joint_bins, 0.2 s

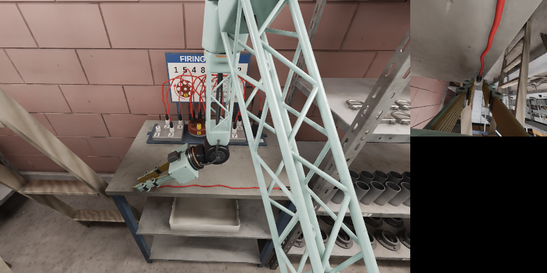R joints -6 38 141 106 59 1, 564 341 35, 14 85 -51, -99 17 0, 26. Torso joints 28. Base. Head -12 37. Camera 65 192 612, 78 -17 -60, -21 -98 0

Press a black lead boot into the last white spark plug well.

127 131 128 130 130 125 37 128 128 128 128 128 128
